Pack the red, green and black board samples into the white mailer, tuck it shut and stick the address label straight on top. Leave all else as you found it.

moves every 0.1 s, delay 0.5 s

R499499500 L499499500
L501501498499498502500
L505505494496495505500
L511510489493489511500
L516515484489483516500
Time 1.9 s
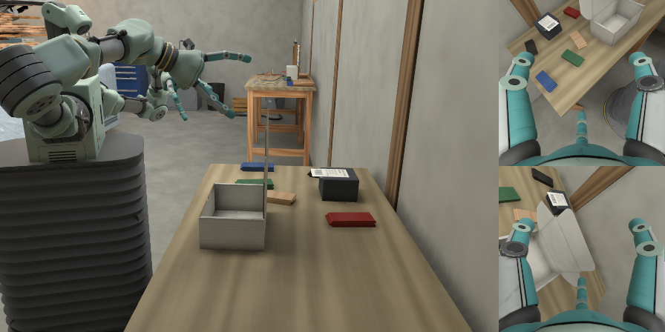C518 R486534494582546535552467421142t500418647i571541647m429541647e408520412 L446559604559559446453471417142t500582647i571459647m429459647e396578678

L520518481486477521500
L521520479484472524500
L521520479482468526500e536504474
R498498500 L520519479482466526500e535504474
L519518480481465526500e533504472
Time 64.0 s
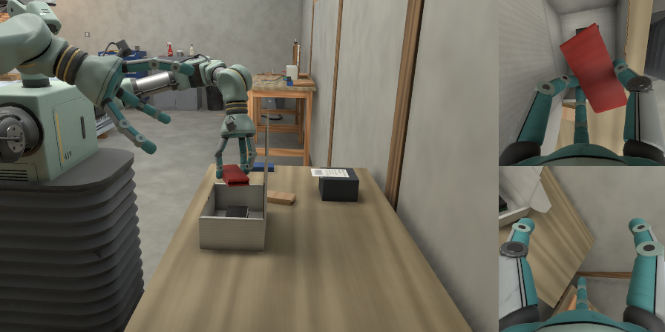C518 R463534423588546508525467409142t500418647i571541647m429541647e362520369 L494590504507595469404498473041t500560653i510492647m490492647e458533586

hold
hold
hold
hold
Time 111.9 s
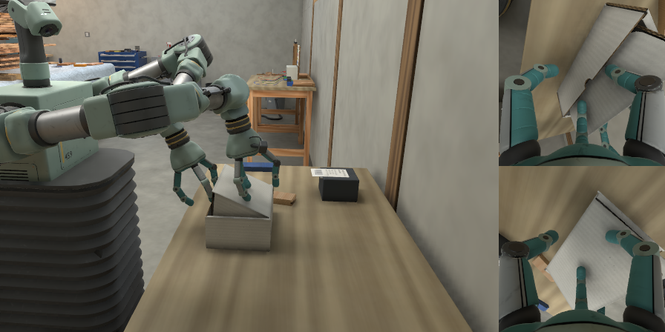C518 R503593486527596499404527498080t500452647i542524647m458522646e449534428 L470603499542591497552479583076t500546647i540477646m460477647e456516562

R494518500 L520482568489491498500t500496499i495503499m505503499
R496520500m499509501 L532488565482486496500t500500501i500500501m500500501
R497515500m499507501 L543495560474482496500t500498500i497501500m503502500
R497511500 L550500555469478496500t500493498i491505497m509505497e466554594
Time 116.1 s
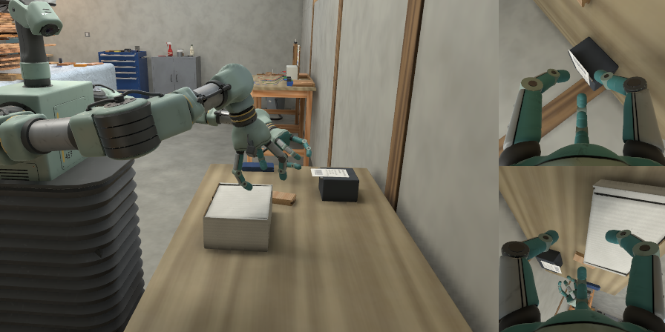C518 R508584483532593519416518551080t500452647i542524647m459524646e447540417 L542601574561538430475592529043t500530647i525485647m475485647e436572626

L510506485t500495500i495503500m505503500
L510505485t500495500i495503500m505503500
L509505487t500495500i495503500m506503500
L508504488t500495500i495503499m506503499
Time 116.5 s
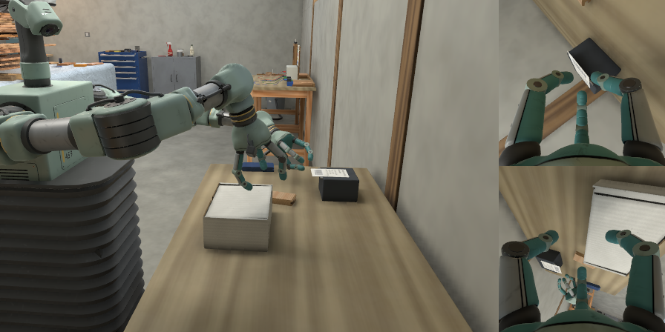C518 R508584483532593519416518551080t500452647i542524647m459524646e447540417 L545604571561538430475593529028t500523647i519489647m481489647e440574622

L505502491t500495500i495503499m506503499
Lt500495500i495503500m505503500
Lt500495500i496503500m504504500
Lt500495500i495504500m504504500
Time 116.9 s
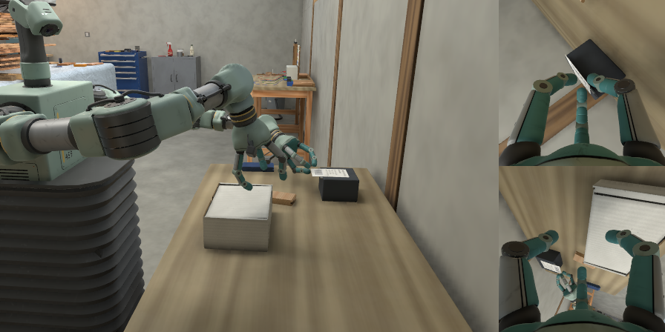C518 R508584483532593519416518551080t500452647i542524647m459524646e447539417 L549606566560538430475593529015t500516647i513492647m487493647e443575617

L499500498500500500500t500497498i497503497m504504497
Lt500494496i493505494m507506494
Lt500492494i489507491m511509491
Lt500492495
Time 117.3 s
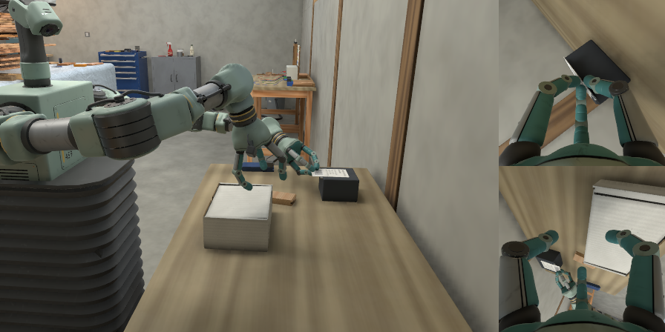C518 R508584483532593519416518551080t500452647i542524647m459524646e447539417 L551607564561538430475593528005t500511647i509494647m492494647e445576614

hold
hold
L496492499499499501500
L493483499498499501500
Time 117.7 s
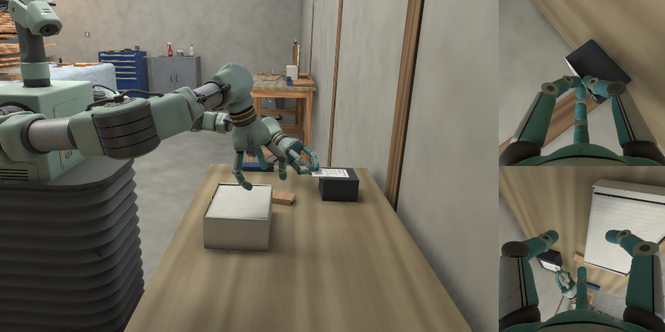C518 R508584483532593519416518551080t500452647i542524647m459524646e447540417 L551607564561537430475593528001t500509646i507495646m494494647e445576614

L491474500495499501500i490507494
L488468500492498502500
L487464501487497503500
L488464500482496504500
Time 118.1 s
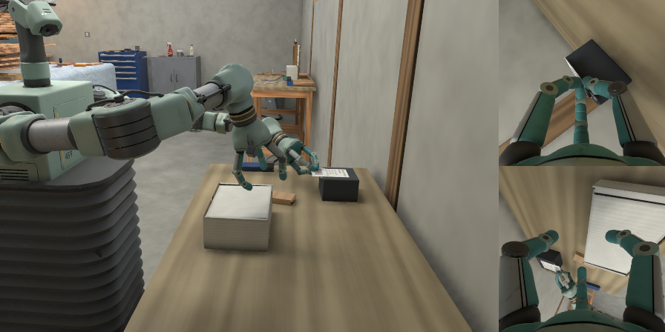C518 R508584483532593519416518551080t500452647i542524647m459524646e447540417 L551607564561537430476593528000t500509646i506495646m495495646e445576614

L489466500478495505500
L490468500476495505500
L491471500478495505500
L492476499482496504500
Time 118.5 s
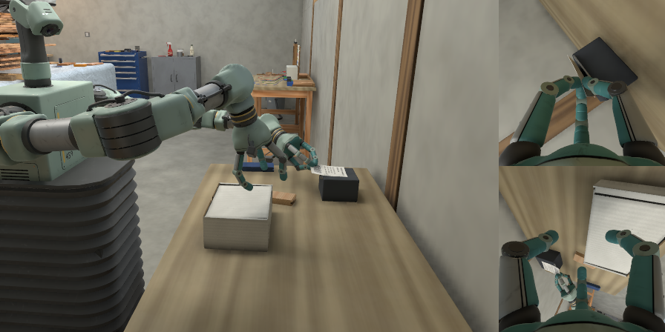C518 R508584483532593519416518551080t500452647i542524647m459524646e446539417 L549600564561534429474594523000t500509645i506497645m494496646e442573619

L494483499488498503500
hold
L498496499497500500500
hold
